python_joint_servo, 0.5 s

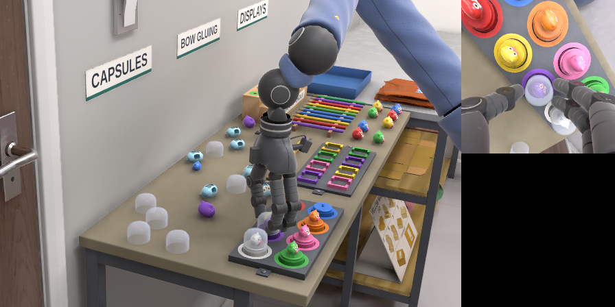R joints -8 134 12 119 -66 37 65, 574 -496 833, 0 0 -100, 34 94 0, 44, tips 0 -34 177, 15 33 178, -15 33 178. Torso joints 296. Base. Camera 1520 265 1452, -68 -63 -37, -69 72 5
arm.servo_j([-0.139, 2.335, 0.218, 2.078, -1.160, 0.647, 1.134])
arm.gripper.move(0.044)
arm.move_thumb(0.000, -0.034, 0.177)
arm.move_index(0.015, 0.033, 0.178)
arm.move_middle(-0.015, 0.033, 0.178)
torso.move(0.296)
base.move(0.000, 0.000, 0.000)

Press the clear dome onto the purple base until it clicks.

arm.servo_j([-0.119, 2.357, 0.224, 2.057, -1.178, 0.686, 1.115])
arm.gripper.move(0.016)
arm.move_thumb(0.000, -0.018, 0.177)
arm.move_index(0.015, 0.017, 0.178)
arm.move_middle(-0.015, 0.017, 0.178)
